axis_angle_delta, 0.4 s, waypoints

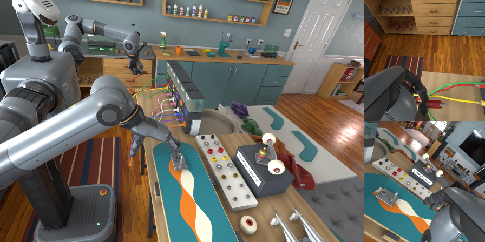R 444 -421 1175, 0 -1 -100, 100 0 0, 96, tips 17 -13 122, 29 106 123, 6 107 125, -18 107 121. L 445 387 1089, 53 -21 -82, 47 -74 49, 0, tips 15 -36 108, 24 -51 109, 6 -45 63, -14 -43 57. Base. Camera 393 -826 1570, 24 79 -56, 97 -21 12

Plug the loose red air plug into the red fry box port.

right position: 0.0 0.0 0.0; rotation: 0.43 0.59 -0.68 0.1; thumb: 0.0 0.0 0.0
left position: 5.7 -2.1 -1.3; rotation: 0.89 -0.37 -0.26 9.3; thumb: 0.3 -0.9 -0.5; index: -0.1 1.0 -0.6; middle: 0.0 0.0 0.0; ring: 0.0 0.0 0.0
base: 0.0 0.0 0.0
